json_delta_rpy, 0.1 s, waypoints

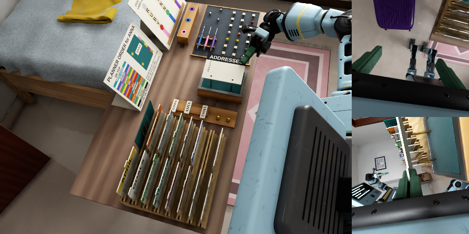R 377 -538 135, 39 91 -13, 0 -14 -99, 2. L 370 224 389, 0 0 -100, 0 -100 0, 110. Base. Camera 356 151 1036, 20 -40 -89, -95 -29 -9

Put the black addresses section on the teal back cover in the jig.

{"right": {"position": {"x": -0.1, "y": 0.0, "z": -15.3}, "rotation": {"roll": -0.2, "pitch": -0.3, "yaw": 0.8}, "grip": 0.00}, "left": {"position": {"x": 0.0, "y": 0.1, "z": 0.0}}}
